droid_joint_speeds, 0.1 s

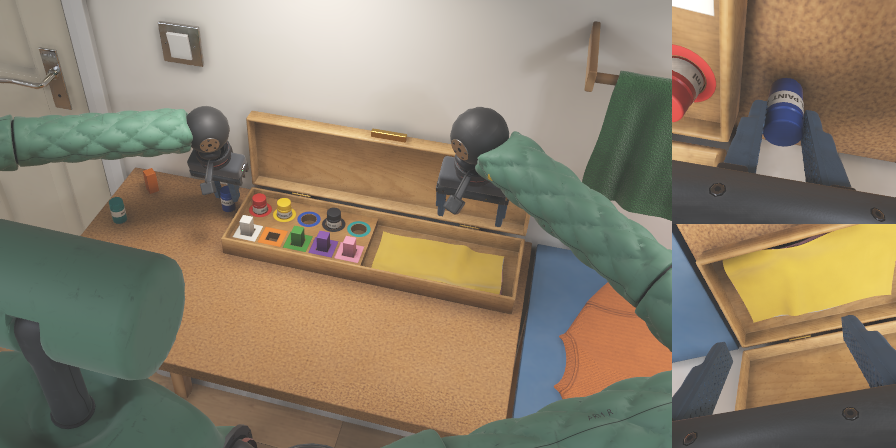R joints 95 61 -84 115 -96 90 -126, 742 -319 1004, 26 0 -97, 0 100 0, 90. L joints 91 45 -97 102 76 -76 59, 847 200 844, 26 0 -97, 1 100 1, 29. Torso joints 552. Base. Camera -289 -382 1882, 71 21 -67, 29 -96 0

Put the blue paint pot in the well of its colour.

[0.00, 0.00, 0.00, 0.00, 0.00, 0.00, 0.00, 0.18, 0.10, 0.00, 0.10, 0.02, 0.11, -0.15, -0.03, 0.77, 0.000, 0.000, 0.000, 0.00]
